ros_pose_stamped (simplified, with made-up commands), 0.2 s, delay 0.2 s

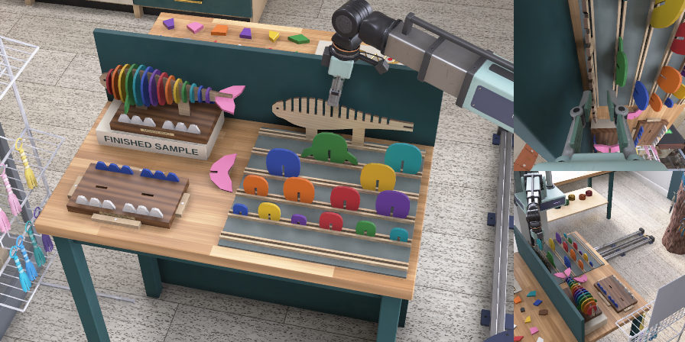R 642 -230 172, 14 1 -99, -1 100 1, 26. Base. Camera 412 1236 1384, 20 -68 -70, -97 -25 -4
pose: {position: {x: 0.6421, y: -0.2301, z: 0.1715}, orientation: {x: -0.003, y: 0.998, z: 0.004, w: 0.069}}
gripper: {position: 0.0260}
base: {forward: 0.0000, left: 0.0000, turn_left: 0.000}

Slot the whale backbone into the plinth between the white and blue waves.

pose: {position: {x: 0.6425, y: -0.2456, z: 0.1079}, orientation: {x: -0.001, y: 0.998, z: 0.002, w: 0.070}}
base: {forward: 0.0000, left: 0.0002, turn_left: 0.000}
